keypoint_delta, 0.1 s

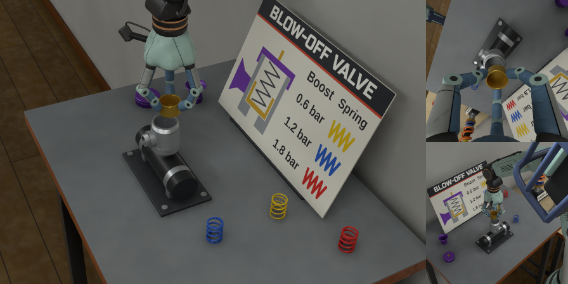R -48 665 927, 0 100 0, 83 0 56, 35, tips 0 -26 145, 22 13 145, -21 12 145. Base. Camera 857, 3 63 77, 100 -5 0

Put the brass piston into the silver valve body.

R496504496510500508486501491t500523489i473484484m526485485 B500500500
